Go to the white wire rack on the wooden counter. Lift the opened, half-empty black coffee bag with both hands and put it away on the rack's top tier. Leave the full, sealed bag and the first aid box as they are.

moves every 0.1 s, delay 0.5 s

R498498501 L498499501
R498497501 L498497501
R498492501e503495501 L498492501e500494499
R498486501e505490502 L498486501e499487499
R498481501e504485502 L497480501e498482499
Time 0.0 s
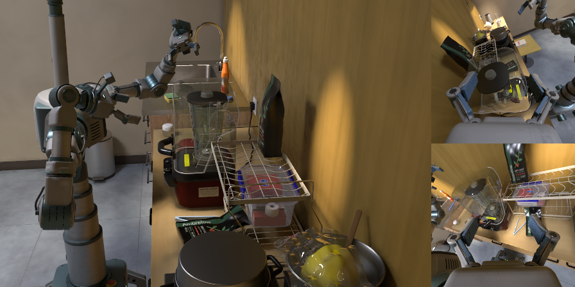C524 R438618580576535555545533417096e392671518 L468604694509536407406535505096e428653765

R498477501e503480501 L497477501e498478499
R498472501e503475500 L498473501e499475498
R499472501e502474500 L499473501e500474497
R499474501e501477500 L499475501e500476497
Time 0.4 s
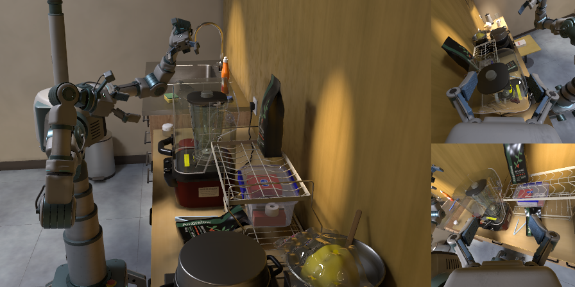C524 R438616579576535555545534417096e392670518 L468602694509536407406534505096e428652765

R498477501e502480501 L499477501e499478499
R498478501e502481501 L499478502e499479499
R499478502e502481501 L499478502e500479499
R499477502e502480501 L499478501e500479499
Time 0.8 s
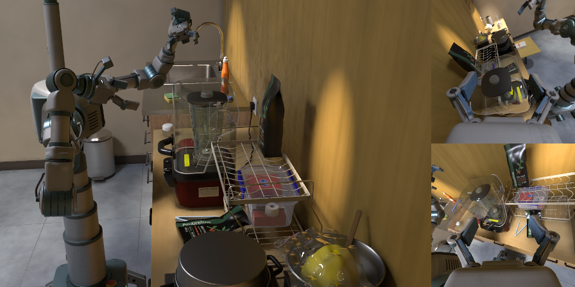C524 R438606579576535555545534417096e394660518 L467592693509536407406535505096e427642764

R498478501e502481501 L499478501e500479499
R498478501e501481501 L498478501e500480499
R499479501e502482501 L498479501e500480499
R499479501e502482501 L498480502e500481499
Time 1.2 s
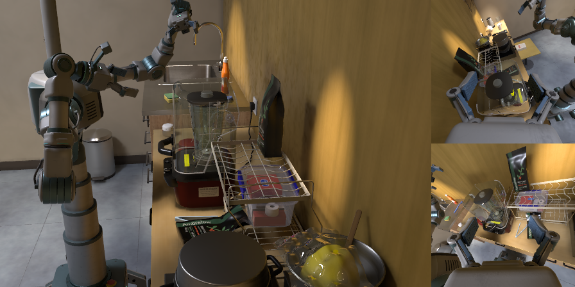C524 R438596579576535555545533417096e394650518 L468582694508537407406535505096e427632764

R499479501e502482501 L499479502e500481499
R499479502e502482501 L499479501e501481499
R498479501e503481502 L498479501e501481499
R498479501e504482502 L498480501e500481499
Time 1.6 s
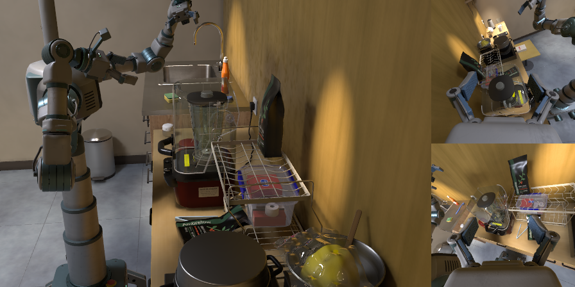C524 R438587579576535555545533417096e395641519 L468573693508536407406534505096e426622763

R498482501e505486503 L498483501e500483500
R498487501e505491503 L499487502e500488500
Re503498502
hold
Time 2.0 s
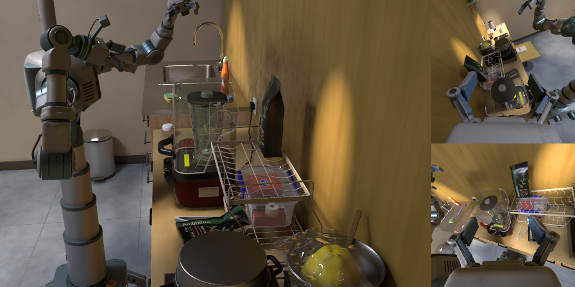C524 R438578580576535555545533417096e396633519 L468564693509536407406534505096e426614763

L498498501
hold
hold
hold
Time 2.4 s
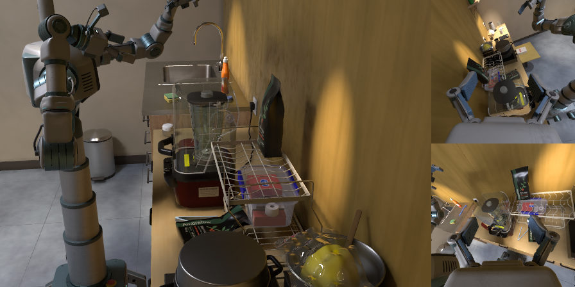C524 R438572579576535555545533417096e398626520 L468558694509536407406535505096e426607764

B500497500
B499489500
R499498500 B498480499
B497471499
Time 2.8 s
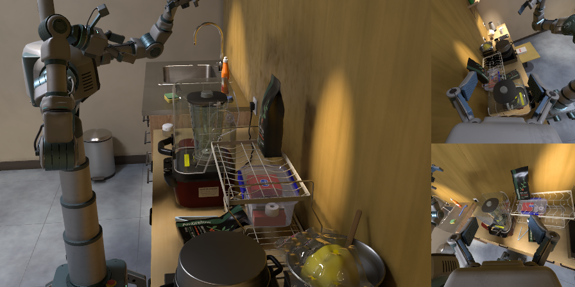C524 R438572579576535555545533417096e398626520 L468558694509536407406534505096e426606764

B496462499
B495454499
B495448499
B494443499
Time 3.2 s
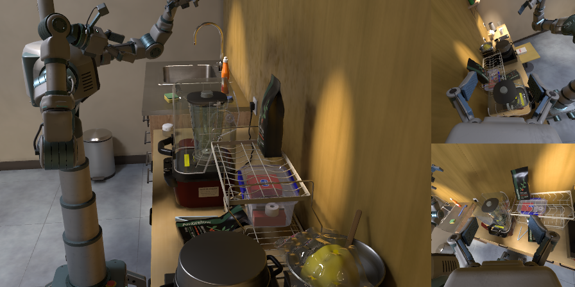C524 R438572579576536555545533417096e398626518 L468558693509536407406535505096e426606762

B494439498
B493436498
B493433498
B493432498
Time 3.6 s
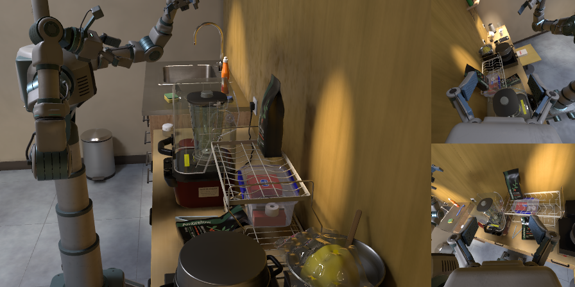C524 R438572560576536555544533417096e398627503 L469558674508536407406535505096e428606745

B493432498
B493432498
B493434498
B494438498
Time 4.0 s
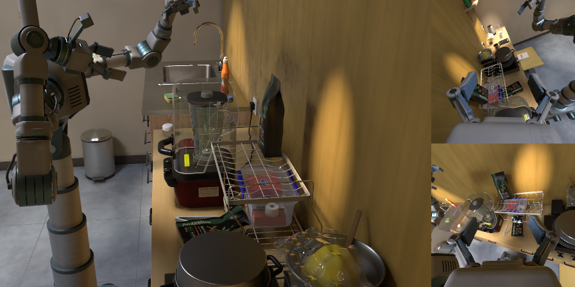C524 R439572531576535554544533417096e398627476 L470558645508536407406535506096e429606718

B494444498
B495449499
B495456499
B496463499
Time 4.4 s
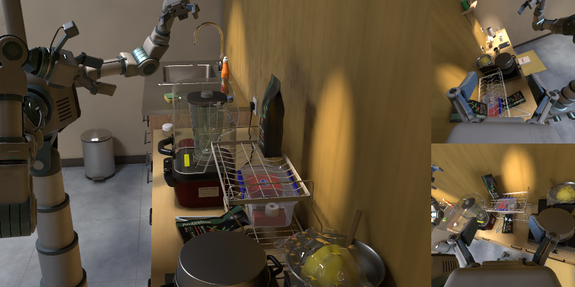C524 R439572500577535554543533416096e398626445 L471558614507536407406535506096e430606688

B497472499
B498481499
B499489500
hold
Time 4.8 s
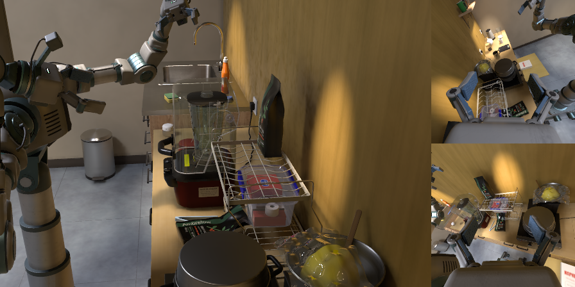C524 R440573474577535554543534416096e398625419 L472558588507537407406534507096e431606663

hold
hold
hold
hold
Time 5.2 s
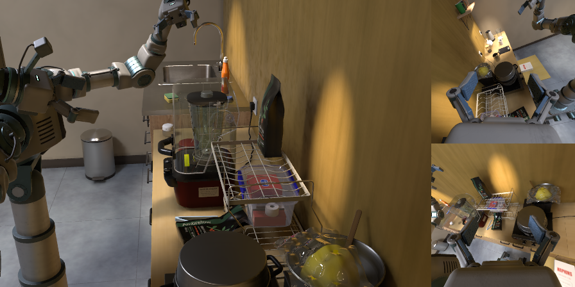C524 R440573463577535554543534416096e397624406 L472558576507537407406534507096e431607650

hold
hold
hold
hold
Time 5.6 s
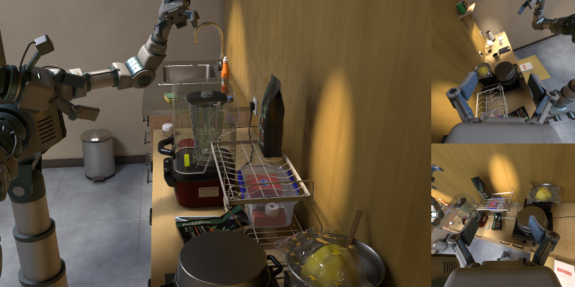C524 R440572465577536553543533416096e398624405 L472558579507536407406534507096e431607649

hold
L498499503
L499500502500500498500
L502503502501500496500
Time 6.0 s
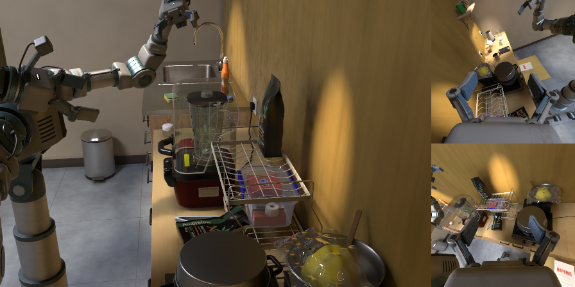C524 R440572464577535553543533416096e398626405 L472558577506537407406534507096e432606648

L504506501502499493500
L506509501504499490500
L509512501505499487500e497504504
L511516502506499483500e496505506
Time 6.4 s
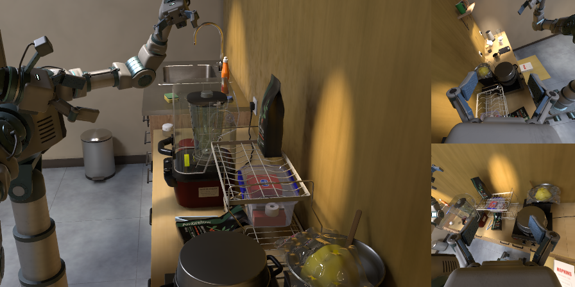C524 R440572464577535553543533416096e398626405 L472558577507537407407535507096e432606648

L513519503508500480500e496505506
L514521504510500478500
L515523505512501476500
L517526506515502474500e494508507
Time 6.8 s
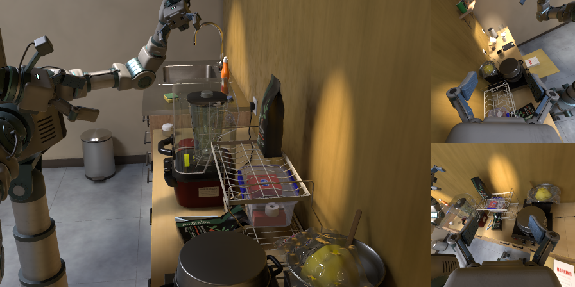C524 R440572464577535553543533416096e398626405 L475562577512539409411546508096e432608648

L517528507517503472500e493509508
L516529509520504470500e491510510
L516532510523506469500e492511508
R498498501 L515531511525508468500e492510508
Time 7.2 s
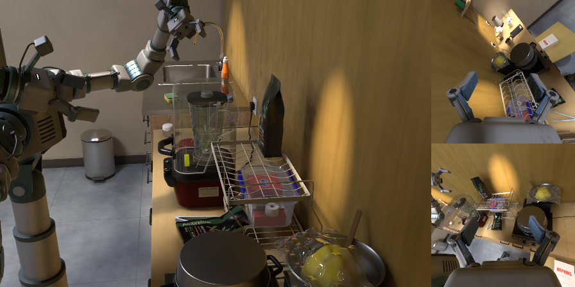C524 R440572464577535553543533416096e398626405 L482571578525545414430569516096e429610651

L515532511527510468500e490510510
L513532512530511468500e490510509
L510531512533513468500
L507531512535515469500
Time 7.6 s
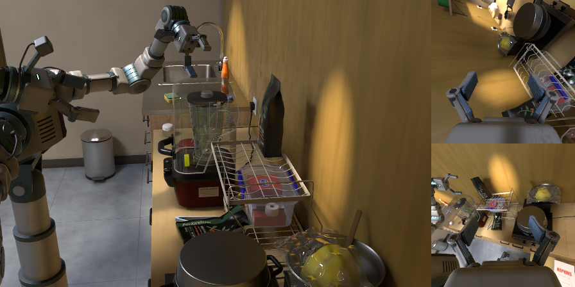C524 R440572464577535553543533416096e398626405 L490584581542553426466585541096e426615655

L505531512537516470500
L503529511538517471500e488512508
L500527509539519472500e488511508
L498525507539519473500e487508509
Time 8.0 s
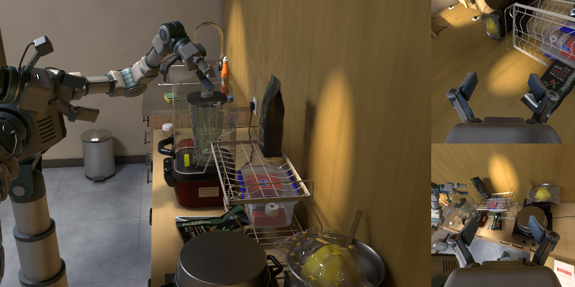C524 R440572464577535553543533416096e398626405 L497599585558556442514564576096e422619659

L496523507540519475500e487509508
L493521505540520476500e487509507
L490521502539520478500e487507508
L489520501538519479500e487506508
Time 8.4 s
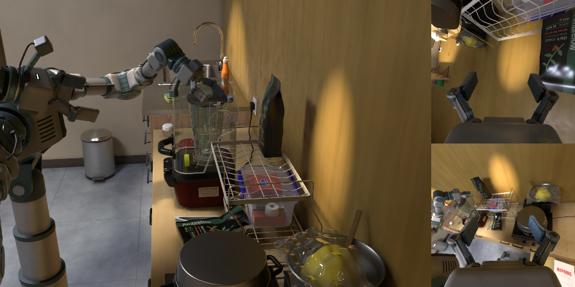C524 R440572464577535553543533416096e398626405 L500613589571555457551501586096e416624664

L488517500536518480500e488506506
L487515498534518482500e488506506
L486513497532517483500e489505505
L485512497531516484500e489504505
